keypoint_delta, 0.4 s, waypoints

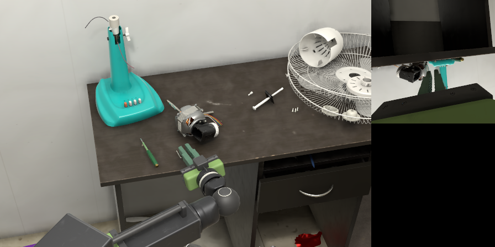R -16 1272 1244, -40 18 90, -90 11 -43, 9. Camera 1314, -1 68 73, 100 1 0

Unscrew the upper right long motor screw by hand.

R551476556466443488484466493
